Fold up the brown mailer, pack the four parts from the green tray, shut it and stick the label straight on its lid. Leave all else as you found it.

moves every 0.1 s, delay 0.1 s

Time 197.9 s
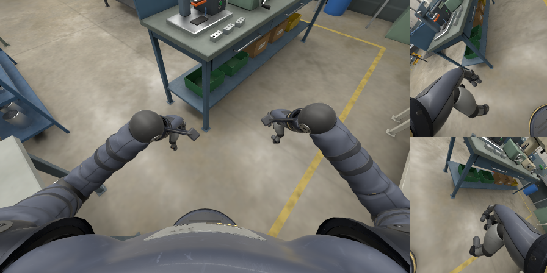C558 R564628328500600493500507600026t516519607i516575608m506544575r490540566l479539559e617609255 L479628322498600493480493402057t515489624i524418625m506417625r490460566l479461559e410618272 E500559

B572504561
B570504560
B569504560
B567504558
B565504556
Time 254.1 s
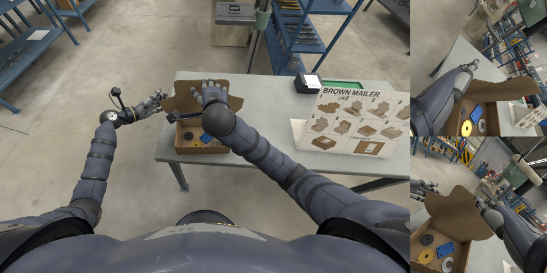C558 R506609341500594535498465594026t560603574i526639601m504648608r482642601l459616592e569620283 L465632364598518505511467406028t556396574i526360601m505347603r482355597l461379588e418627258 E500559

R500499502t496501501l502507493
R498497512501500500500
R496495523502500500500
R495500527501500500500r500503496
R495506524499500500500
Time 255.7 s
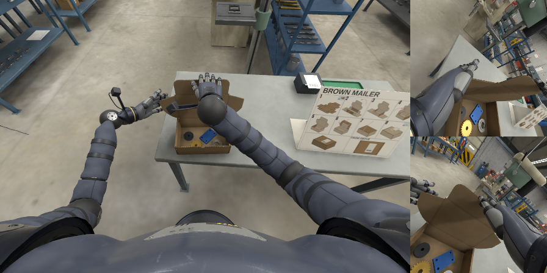C558 R504615354500594535498465594030t555604575i527643597m504653602r483643600l460623585e568619285 L465632364598518505511467406028t556396574i526360601m505347603r482355597l461379588e419627259 E500559

R501500490r500503495e504501497
R501500489r500503495e504501497
R501501490r500503495e502502496
R500503491502500500500r499503494e503504494
R500504492504500500500r499504493
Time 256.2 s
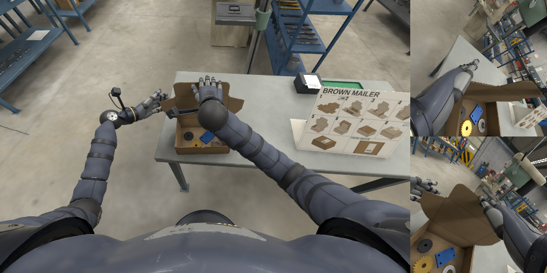C558 R504616349500594535498465594030t555604575i527643597m504653602r483645598l460623585e569621282 L465632364598518505511467406028t556396574i526360601m505347603r482355597l461379588e419627258 E500559

R500505493505500501500r499504492
R500507495506500500500r499504493
R500510493507500500500r500500499
R500511491507500500500i499499501r500497504
R500514490508500500500r500497505
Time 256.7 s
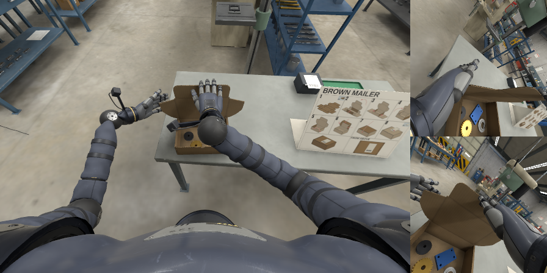C558 R504619345499589546498454589031t555604575i527645595m504654602r482648592l460623585e574624276 L466632364598518505511467406028t556396574i526360601m505347603r482355597l461379588e419627258 E500559

R501517491510500500500r500497504
R501518496510500500500i500497504r500499502
R501519500508500500500i500496505m500498502r501498503
R500521501507500500500
R500524500506500500500m500497504e508502491
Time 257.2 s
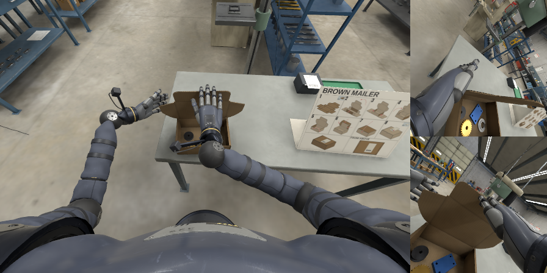C558 R504625344499577563498437577033t555604575i527647592m504656599r482649593l460623585e579627269 L465632364598518505511468406028t556396574i526360601m505347603r482355597l461379588e419627259 E500559

R501528499505500500500r500495506e508502491
R501532500504500500500e506503490
R501536502502500499500i500492510
R501536504501500499500i500491511m500492509r501493509 L500502503
R501529505500500500500i501491510r501493508
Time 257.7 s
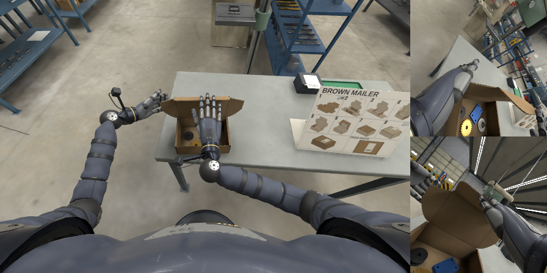C558 R504636343499566575498425566031t555604575i526645595m504654601r482646596l460623585e582628263 L466632364598518505511467406028t556396574i526360601m505347603r482355597l461379588e419627259 E500559

R500525503i500492508m500496504r501494507
R500521504i500494506m500501500
R500519507m500503497
R500516510i500498502r500499501
R500513511r500499500
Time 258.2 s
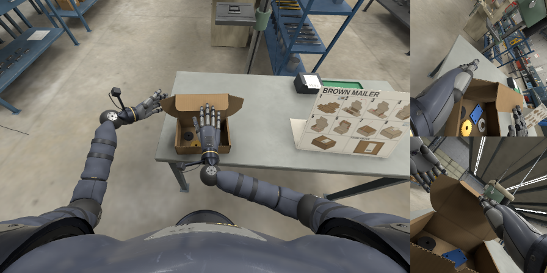C558 R504647345499566575498425566027t555604575i527639601m504652604r483641602l460623585e580629263 L466632364598518505511467406028t556396574i526360601m505347603r482355597l461379588e418627259 E500559

R500509511i500499501r500500499e498497508
R501505510499500500500i500500501r501499501
R501503506i500501500r501499500
R500500500r500499500
R500493487i499497502r499500500
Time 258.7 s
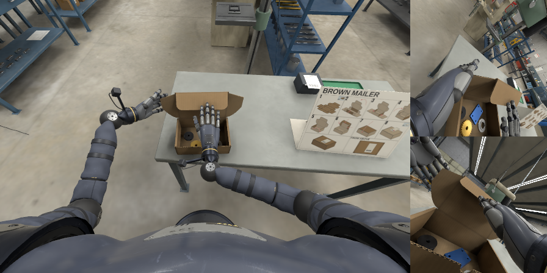C558 R504650349499566575498425566029t555604575i527642599m504654601r483642600l460623585e580628265 L466632364598518505511467406028t556396574i526360601m505347603r482355597l461379588e419627259 E500559

R501485476i499496503r500499501
R502477474i500498502
R503473479498501501500i500501498r500502498
R509477488492501505500i500502497r500503498e510499497
R516484496487502508500i500502497e514496499
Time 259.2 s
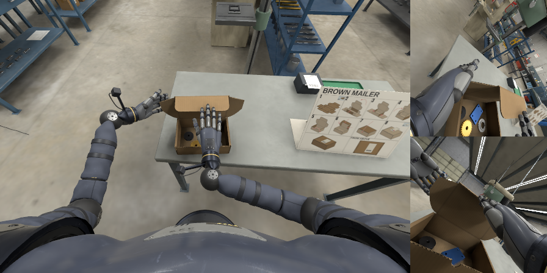C558 R505640338498569573500427569029t556604575i527641599m504653602r483643599l460623585e584629260 L466632364598518505511467406028t556396574i526360601m505347603r482355597l461379588e419627259 E500559

R520490500484502510500i500500499r500501499e514495499
R522493501483503512500i500501499e515495499
R523494501482503512500i500501500e516494501
R523494501482503512500r498499501e516492503
R522495502482502512500r498498502
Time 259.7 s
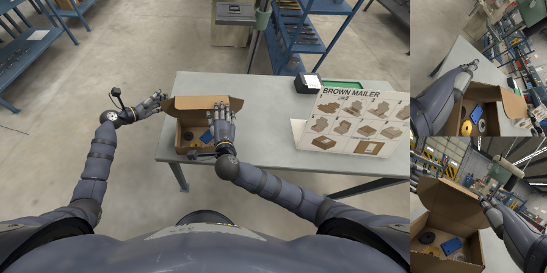C558 R516635337484586549516453587030t556604575i527643597m504653602r484646596l460623585e593625260 L466632364598518505511467406028t556396574i526360601m505347603r482355597l461379588e419627259 E500559

R523496502481502512500
R523496502481503511500
R523496502481503511500i499500500
R523496502481503512500
R522495502482503512500
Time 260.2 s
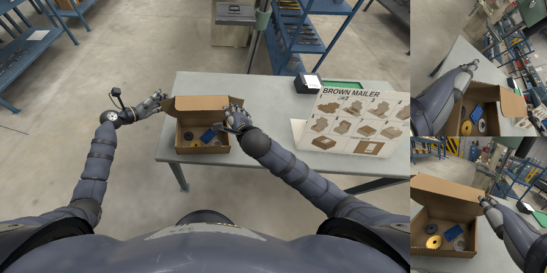C558 R527633336466592519526490596030t556604575i527644597m504653602r482644598l460623585e602620262 L466632364598518505511467406028t556396574i526360601m505347603r482355597l461379588e419627258 E500559

R522496501482502512500
R522496501482502512500
R522496502482503512500
R522496502483503512500
R518498506487502513500e511491500
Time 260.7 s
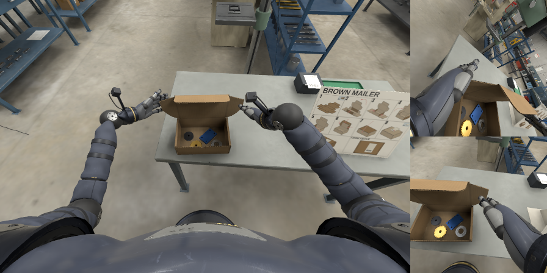C558 R539630336446584491529529591030t556604575i527644597m504653602r482644598l460623585e609615262 L466632364598518505511467406028t556396574i526360601m505347603r482355597l461379588e419627258 E500559

R514499513493502514500e507496497
R510500524500504518500
R505502533506506522500
R499505538510505526500
R493506539511503528500
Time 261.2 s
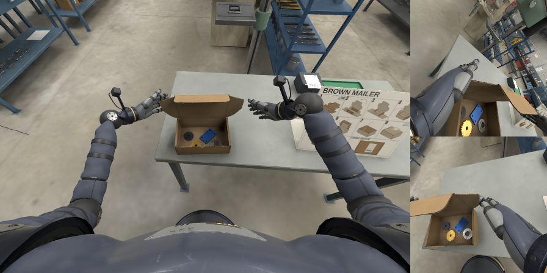C558 R543629348420559492521541589030t556604575i527644597m504653602r482644598l461623585e606617259 L465632364598518505511467406028t556396574i526360601m505347603r482355597l461379588e418627258 E500559

R489506535510503526500
R486506529508502523500
R486506521506501518500 L500500500
R489505514504501513500
R494504506502500507500
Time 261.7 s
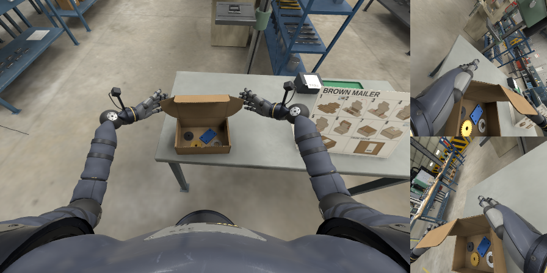C558 R538631364403524500508534594030t556604575i527644597m504653602r482644598l461623585e595623262 L466632364598518505511467406028t556396574i526360601m505347603r482355597l461379588e419627258 E500559

R498502501501500502500
hold
hold
hold
hold
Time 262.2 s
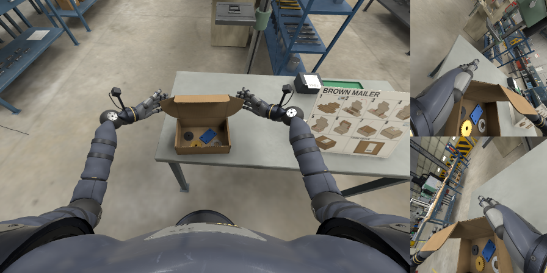C558 R536632365402518500506533594030t556604575i527644597m504653602r482644598l461623585e591625263 L466632364598518505511467406028t556396574i526360601m505347603r482355597l461379588e419627258 E500559

hold
R499500500
hold
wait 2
R494500499 L506500499
R488500498 L512500499
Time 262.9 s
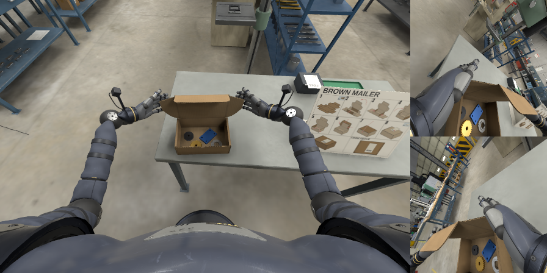C558 R535632365402518500506533594030t556604575i527644597m504653602r482644598l461623585e591625263 L467632364598518505511467406028t556396574i526360601m505347603r482355597l461379588e419627258 E500559

R486500498 L514500499
R486500498501500500500 L514499498
R490500496500501500500 L510500497500499500500
R494500494498502500500 L506500495499498500500
R497500493497502499500r501500500 L505500493497498501500l500498497
